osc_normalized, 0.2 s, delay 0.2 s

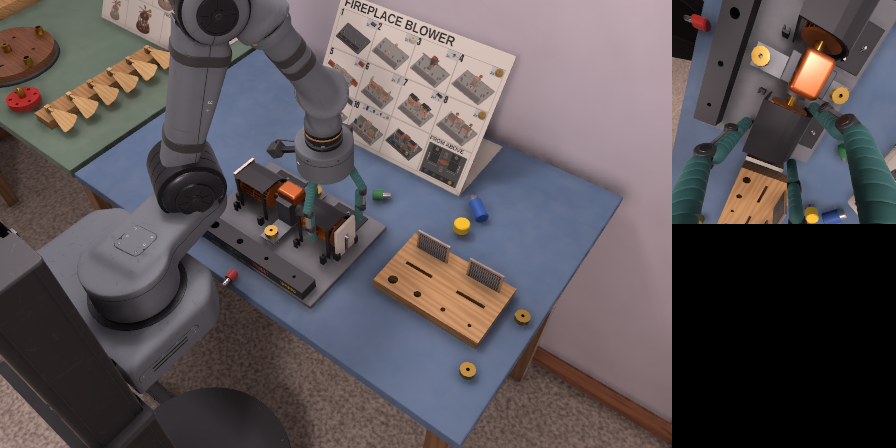R 421 -82 73, 0 1 -100, 38 93 1, 99. Base. Camera -143 -593 940, 49 43 -76, 63 -78 -3

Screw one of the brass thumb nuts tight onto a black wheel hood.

[-0.006, -0.011, 0.157, 0.000, 0.000, 0.000, -0.54, 0.000, 0.000, 0.000]
